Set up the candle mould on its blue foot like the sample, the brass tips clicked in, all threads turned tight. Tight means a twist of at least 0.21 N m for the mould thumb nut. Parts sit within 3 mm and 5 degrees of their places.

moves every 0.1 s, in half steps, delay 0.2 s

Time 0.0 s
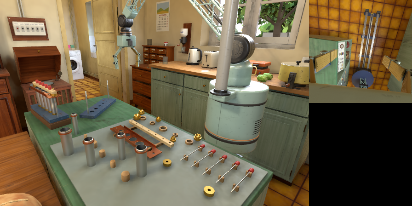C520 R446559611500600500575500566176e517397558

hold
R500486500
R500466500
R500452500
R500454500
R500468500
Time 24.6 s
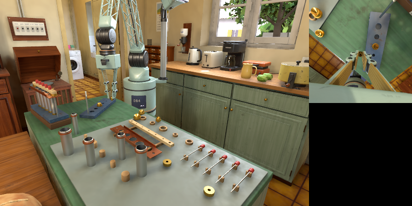C520 R427586524502600498402502522016e445397576

R458524550
R479516524
hold
hold
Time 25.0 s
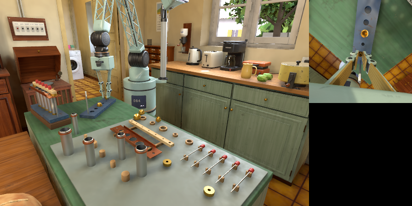C520 R419590533501600499402501520016e438398578

R499500497
hold
hold
hold
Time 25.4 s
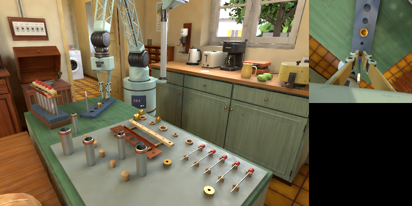C520 R419590533500600500402500520016e439398578

R498500499
hold
hold
hold
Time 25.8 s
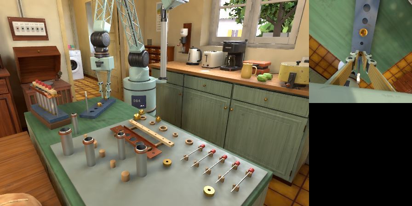C520 R419590532500600500402500520016e438398578

R501508503
R501518503
R500522500
R500520500
R500522500
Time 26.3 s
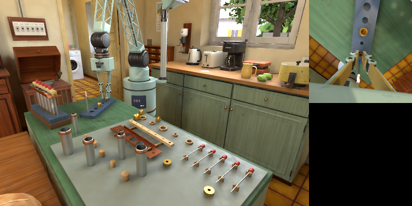C520 R419592533500600500402500520016e437399575

R500528500
hold
R500518500
hold
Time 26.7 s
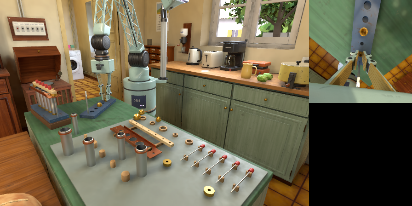C520 R419594533500600500402500520016e437400574

hold
R500508500
R500498500
R500496500
hold
hold
R500498500
R500500500500500500513
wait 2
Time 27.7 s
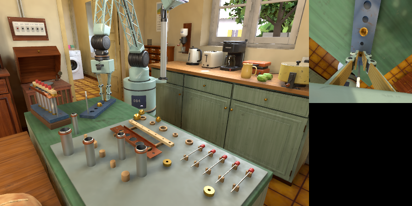C520 R419594533500600500402500520016e437400574

hold
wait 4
R502500501
hold
hold
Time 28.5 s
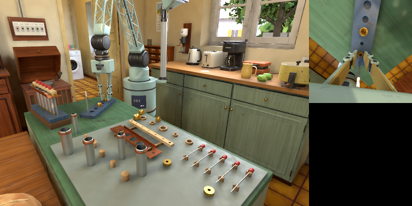C520 R419594533500600500402500520029e437400574

hold
R500482500
R504464495500500500512
R530458475
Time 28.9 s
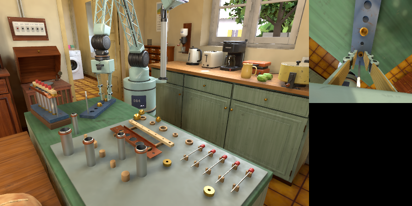C520 R420593533500600500402500520029e438399575

R557468450500498500500
R579482435
R585492429
R588498424499498497500
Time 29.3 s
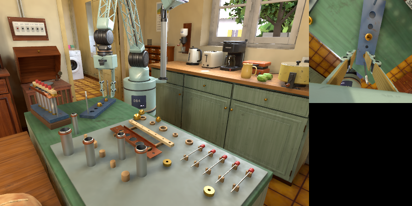C520 R432585522499600500402499519041e447397577

R590500425
R589500426
R589500426498498495500
R589500426
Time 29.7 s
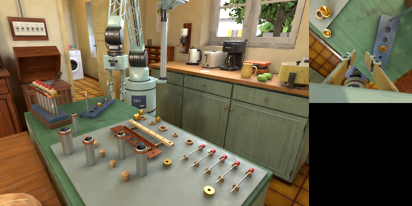C520 R448585509498600501402498518041e457400569

R590500425497498497500
R589500426497498497500
R589500426
R587500426498498495500
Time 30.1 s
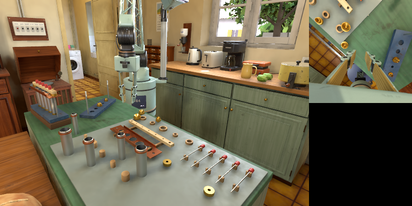C520 R469585491498600501402498517041e467404561

R589500426
R590502425497498497500
R589500426497498497500
R588500424
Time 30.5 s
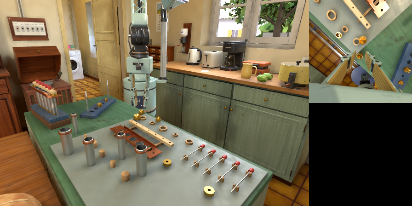C520 R485584478498600501401498516041e477410552

R584502427498498495500
R569514442
R547522459
R524518479
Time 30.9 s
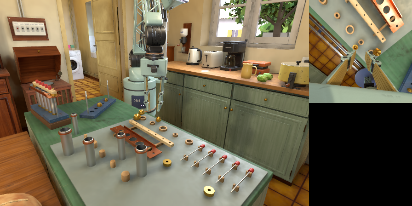C520 R502585463498600502401498515041e486417543

hold
hold
R500500500496500498500
hold
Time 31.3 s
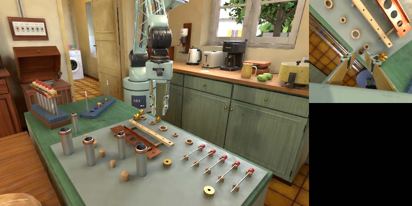C520 R505587461500600501401499515041e488419541

R500500500
R498504499
R498516499
R498530499
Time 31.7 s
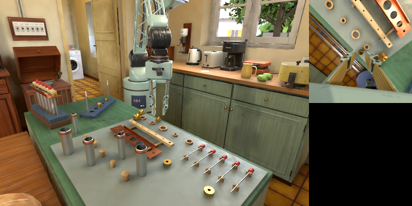C520 R505587461500600500401500515041e488418542

R501534498
R500528500
R500516500
hold
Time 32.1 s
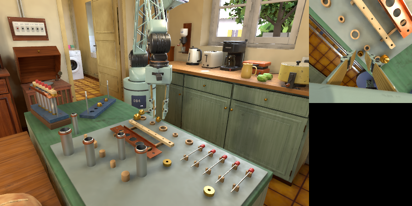C520 R505594461500600500401500515041e488422538

R500500500
R500498500500500500470
R500500500
hold
hold
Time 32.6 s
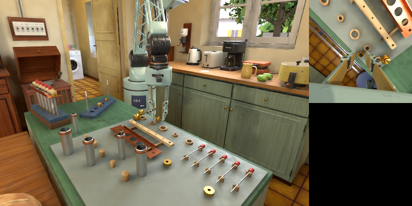C520 R505594461500600500401500515041e488422538

hold
hold
hold
hold
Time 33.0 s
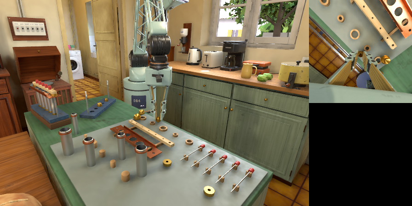C520 R505594461500600500401500515020e488422538

R500482500
R496466505
R469458522
R440468540
R420480553
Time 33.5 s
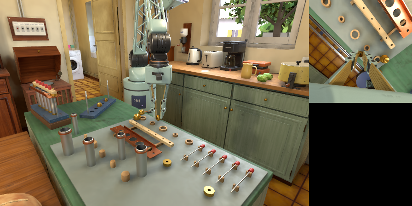C520 R503589462499600500401499515020e486418542

R413492559502502501500
R412500561
R411502563503502503500
R409502562
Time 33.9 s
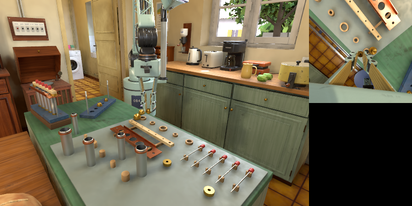C520 R487586473501600499401501516020e476411550

R409500562503502503500
R410500560
R411500563503502503500
R410502560
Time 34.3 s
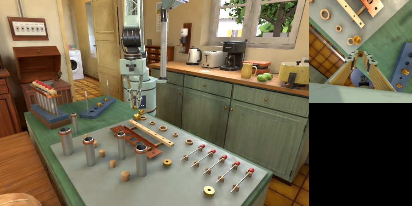C520 R466587487501600499401501517020e465406557

R409500562503502503500
R410502560
R412502561503502503500
R409500562
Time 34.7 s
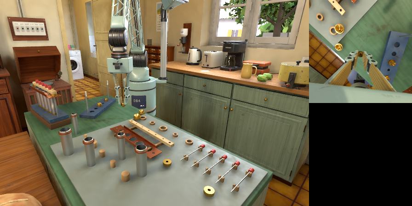C520 R450587499501600498402502518020e455403564

R409500562
R410502560502502505500
R415504558
R430508549
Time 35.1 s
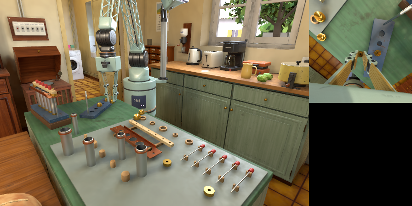C520 R431587512502600498402502519020e444400571

R451514536505502504500
R474512515
hold
hold
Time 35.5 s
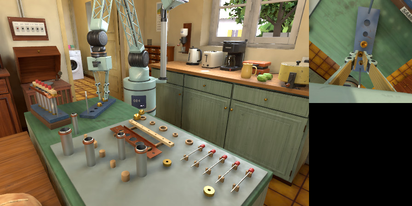C520 R418589521501600499402501520020e438400573

hold
R500500500
hold
R498504499
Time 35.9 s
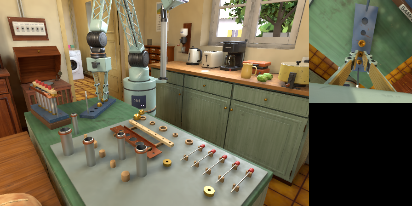C520 R417589521499600500402499520020e438400572

R498514499
R498520499
R500522500
R499522502
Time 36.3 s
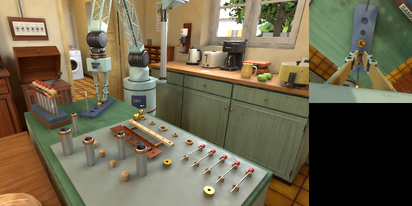C520 R417591521500600500402500520020e437402570

R500528500
R499528502
hold
hold
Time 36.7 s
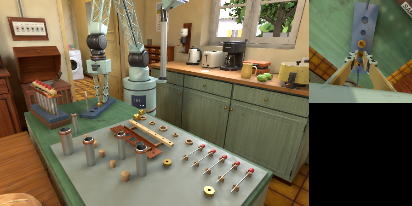C520 R417594521500600500402500520020e436403568

R500508500
R500498500
R500496500
hold
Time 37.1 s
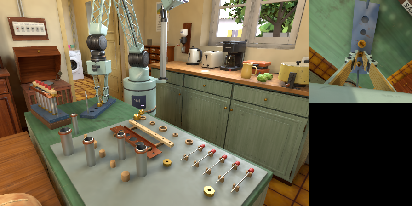C520 R417594521500600500402500520020e436403569

hold
hold
R498500499500500500513
hold
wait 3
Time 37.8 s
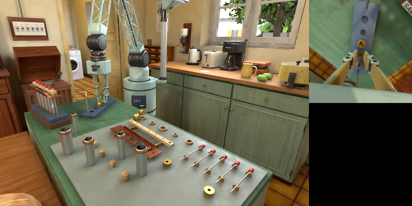C520 R417594521500600500402500520033e436403568

hold
R502482501
R505464498500500500520
R526456478
R550466453500498500500
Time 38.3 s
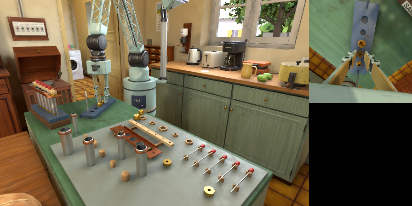C520 R417591521500600500402500520033e438401572

R569480438
R576494432500498500500
R577500428
R579500429499496497500
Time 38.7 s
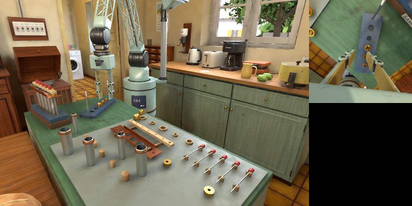C520 R428585511499600500402499520053e447400570

R578498431
R579500429
R579500429498498495500
R579500429
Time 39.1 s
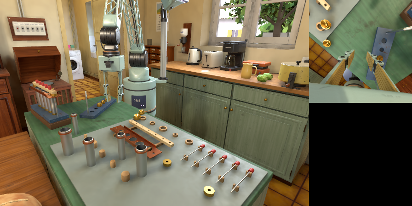C520 R446585495498600501402498518053e456404562

R579500429497498497500
R579500429497498497500
R579500429497498497500
R573502433497498497500
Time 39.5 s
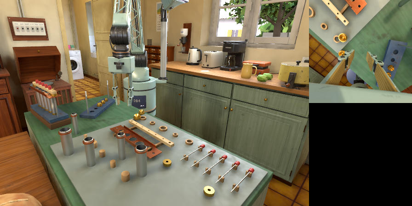C520 R461584482498600501401498516053e465408553

R559512446497498497500
R539522462
R518518482
R507506494
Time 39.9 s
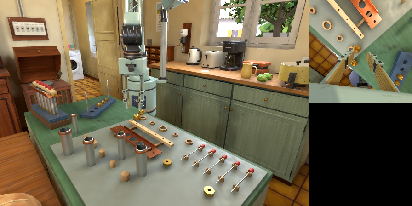C520 R475586469498600501401498515053e472414546

hold
hold
R500516500
R500530500
